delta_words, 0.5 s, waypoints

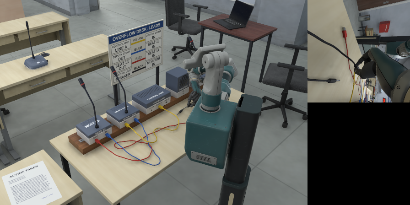R 227 1037 1572, -53 75 -40, 61 1 -79, 2, tips 16 35 124, 16 59 126, 7 44 64, -10 41 57, -22 41 52. Base. Camera 1128, 0 55 84, 100 0 0

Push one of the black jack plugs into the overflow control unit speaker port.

R left 40 up 46 near 26 cw 20 tipleft 1 close 1t502519493i503482492m500501499r499501499l500500500 B500500500
